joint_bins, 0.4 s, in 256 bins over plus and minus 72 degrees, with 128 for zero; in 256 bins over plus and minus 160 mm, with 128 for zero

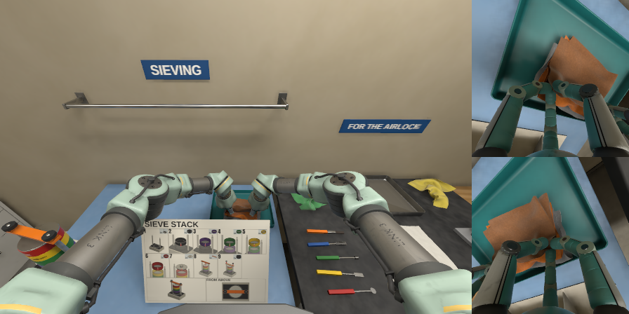R joints 78 13 -117 62 -116 56 19, 631 -96 865, 26 4 -96, -86 -44 -25, 4, tips 0 -12 144, 8 3 142, -7 5 143. L joints 76 5 -114 53 -112 57 6, 640 36 867, 25 -9 -96, 79 -56 26, 1, tips 0 12 145, 5 -4 142, -6 -3 143. Torso joints 506. Base. Head 0 36. Camera 116 0 1556, 81 0 -59, 0 -100 0

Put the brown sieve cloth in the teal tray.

128 129 128 130 127 128 129 0 128 128 128 128 128 128 128 128 128 128 129 128 130 127 128 130 0 128 130 129 130 127 130 126 127 130 128 128 128 128 128 128
